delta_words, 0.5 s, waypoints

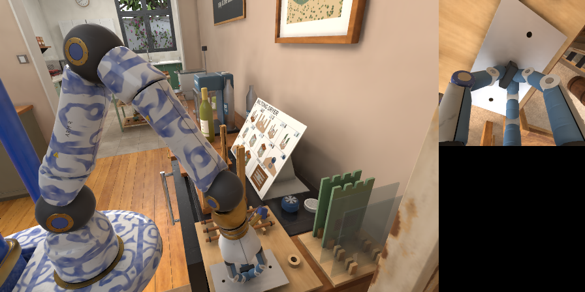R 36 500 343, 18 98 4, 26 -1 -97, 6, tips 0 -18 146, 6 5 144, -5 5 145. Base. Camera 539, -3 44 90, 100 6 0

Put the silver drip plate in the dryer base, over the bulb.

R left 2 up 35 away 10 ccw 3 close 6t500515492i485490489m516489488 B500500500
